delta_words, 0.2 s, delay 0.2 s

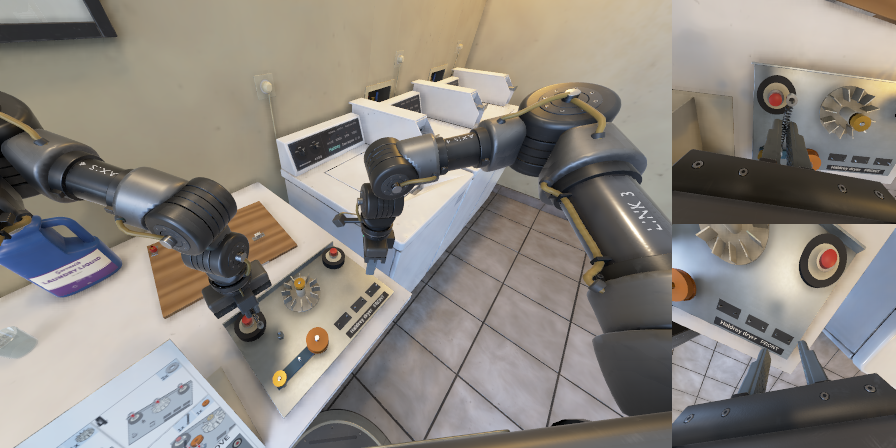R 88 483 355, 0 100 0, 4 0 100, 39. L -190 487 230, 0 100 1, 77 0 64, 8. Base. Camera 611, 0 69 72, 100 0 0

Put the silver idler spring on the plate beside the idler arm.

R right 0 L right 77 up 3 near 44 ccw 6 close 2 B500500500
